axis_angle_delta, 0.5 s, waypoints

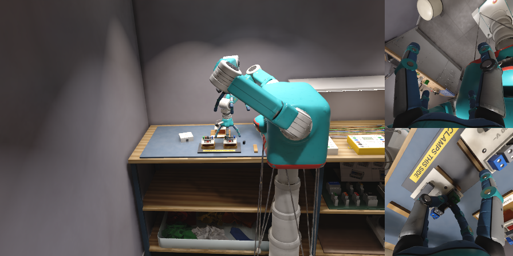R 301 -415 86, -1 -1 -100, -1 -100 1, 13, tips 0 -13 122, 75 0 122, 0 14 123, -75 0 122. L 271 60 426, 1 50 -87, -1 -87 -50, 126, tips 0 73 123, 73 0 123, 0 -73 123, -73 0 123. Base. Camera 272 1370 864, 13 -92 -37, -99 -11 -7

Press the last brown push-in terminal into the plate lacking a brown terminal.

right position: -0.1 0.0 0.1; gripper: 1.9; thumb: 0.0 -0.3 -0.1; index: 0.0 0.0 0.0; middle: 0.0 0.3 -0.1; ring: -0.1 0.0 -0.1
left position: 0.0 0.0 0.0
